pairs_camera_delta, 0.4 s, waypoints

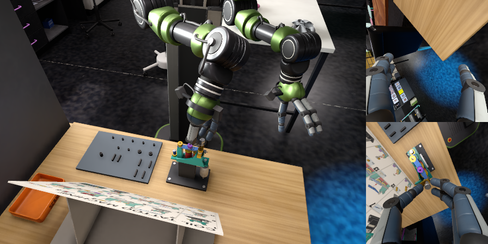R 50 41 623, 3 66 75, 63 -59 50, 14, tips 0 -16 145, 12 15 147, -12 15 147. L 338 21 713, 20 98 6, -21 -1 98, 126, tips 0 75 145, 12 -74 147, -12 -74 147. Base. Camera 1533, 1 -69 -72

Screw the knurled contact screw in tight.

R: position x=+1 y=+3 z=+0 rotation rx=-0.3 ry=-35.4 rz=-37.1 grip=-11 thumb thumb_x=+0 thumb_y=+2 thumb_z=-1 index index_x=+0 index_y=-7 index_z=+0 middle middle_x=+0 middle_y=-9 middle_z=+0 | L: position x=+0 y=+0 z=+0 index index_x=+0 index_y=+0 index_z=+0 middle middle_x=+0 middle_y=+0 middle_z=+0 | base forward=+0 left=+0 turn_left=+0.0
